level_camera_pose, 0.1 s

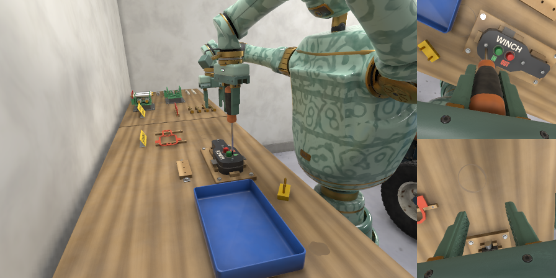R 12 226 1006, 0 100 0, 98 0 22, 50. L 56 163 657, 0 100 0, -43 0 90, 29. Base. Camera 375, -2 35 93, 100 5 0
R503557502500600500598500522050 L514541414500600500457500590029 B500500500

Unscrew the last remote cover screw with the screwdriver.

L514540414500600500447500585000
